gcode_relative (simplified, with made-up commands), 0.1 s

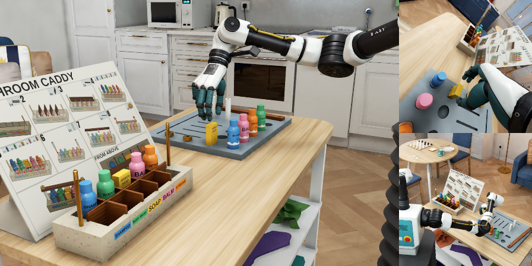R 465 -533 109, 0 1 -100, 63 78 1, 49, tips 15 15 125, 24 79 126, 6 79 126, -10 40 66, -21 40 59. Base. Camera 642 578 429, -12 -94 -32, -99 13 -1

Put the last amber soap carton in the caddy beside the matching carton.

G91 G1 X0.3 Y0.2 Z-0.8 A-0.4 B0.0 C0.1 S49.2
